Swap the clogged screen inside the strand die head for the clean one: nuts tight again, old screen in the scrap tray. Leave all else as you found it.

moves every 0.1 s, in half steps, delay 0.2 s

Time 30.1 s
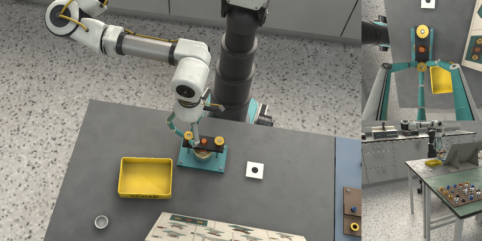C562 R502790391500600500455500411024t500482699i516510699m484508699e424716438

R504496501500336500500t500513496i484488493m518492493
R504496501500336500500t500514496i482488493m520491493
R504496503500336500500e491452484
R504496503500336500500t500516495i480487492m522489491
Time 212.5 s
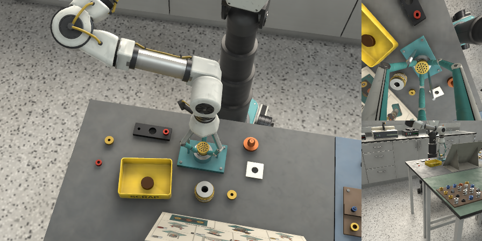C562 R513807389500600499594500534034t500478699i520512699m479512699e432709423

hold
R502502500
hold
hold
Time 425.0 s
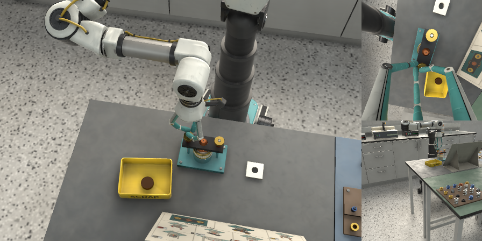C562 R504789392501600500457500410014t500484699i494503691m488489695e425719437

R503490496t500488500i549520508m481532504
R504484501t500486500i539519502m483527499e492486501
R503470505i500502498m494505499
R503464505i484495499m503494499
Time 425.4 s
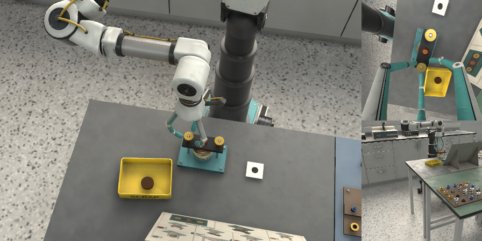C562 R503789391501600500457500410061t500473699i542520701m470521700e424719436

R502464502i481493499m506489500
R502474500m504494500
hold
hold
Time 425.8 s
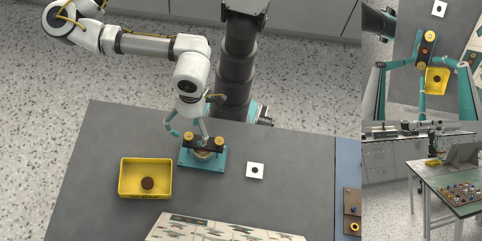C562 R503783391501600500457500410058t500466699i532518700m469519699e423716436

hold
hold
R500480502t500496500i502501500m497501500
R495462503t500491500i507504500m492504500
R483442503t500486500i512507500m488507500
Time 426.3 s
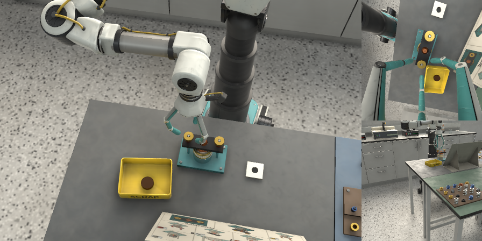C562 R503782391501600500457500410056t500466699i530517699m470518699e423715435

R469432505t500487500i512507500m488507500
R448434507
R432438508
R425450509
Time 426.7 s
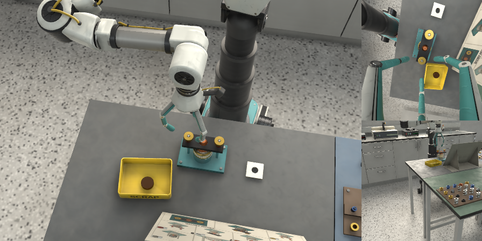C562 R500774391501600499457500410086t500451699i542524699m458525699e420710437

R430462508
R444476507
R462486506
R479492502
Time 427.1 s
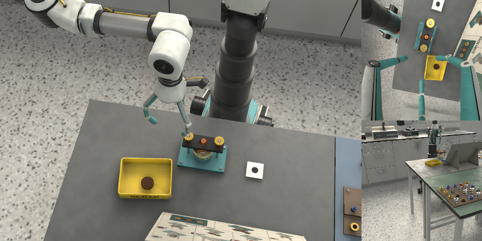C562 R489767392501600499457500410089t500449699i544525699m456526699e413704445

hold
hold
hold
hold
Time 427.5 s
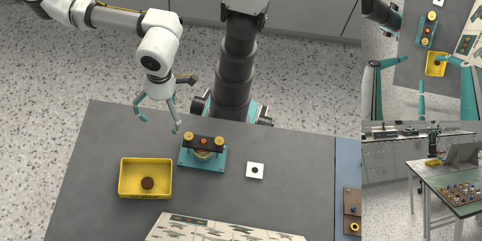C562 R485766393501600500457500410089t500449699i544525699m456526699e412703448

hold
hold
hold
hold
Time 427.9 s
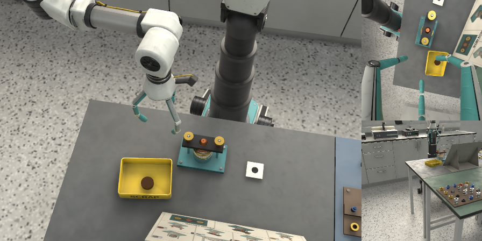C562 R485766393501600500457500410089t500449699i544525699m456526699e412703448

hold
hold
hold
hold
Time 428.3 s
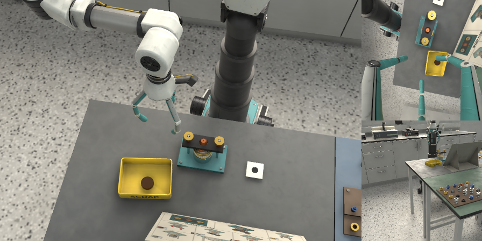C562 R485766393501600500457500410089t500449699i544525699m456526699e412703448

done
